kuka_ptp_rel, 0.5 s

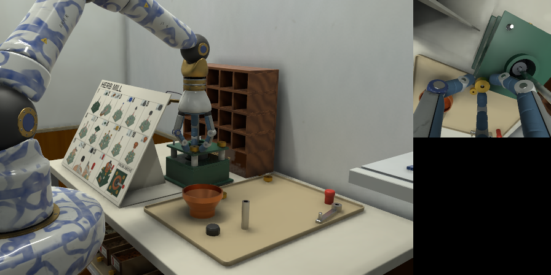R joints -40 38 -33 90 23 59 6, 543 154 943, 0 0 -100, 100 -8 0, 30, tips 0 -23 147, 20 11 147, -20 11 146. Torso joints 527. Base. Camera -52 -717 1219, 57 79 -23, 81 -59 1

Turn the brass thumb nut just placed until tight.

PTP_REL {A1 -0.51, A2 0.25, A3 -0.78, A4 0.01, A5 0.58, A6 0.07, A7 3.12}
GRIP(8.1)
SET_thumb({thumb_x 0.0, thumb_y 5.5, thumb_z 0.0})
SET_index({index_x -4.9, index_y -3.0, index_z 0.0})
SET_middle({middle_x 3.8, middle_y -1.7, middle_z 1.1})
